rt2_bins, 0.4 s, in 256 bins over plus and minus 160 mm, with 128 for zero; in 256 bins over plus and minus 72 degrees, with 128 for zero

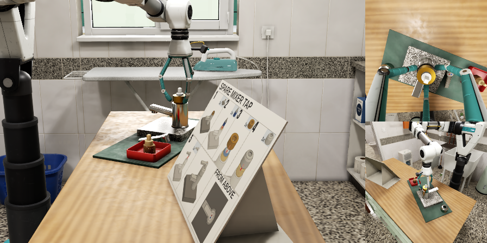R 575 -6 133, 0 0 -100, -52 -85 0, 55, tips 0 -34 199, 29 17 200, -30 17 199. Camera 656 -1568 484, -5 96 -27, 100 5 0

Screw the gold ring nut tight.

0 128 128 128 128 128 128 186 128 131 128 124 125 127 131 126 128
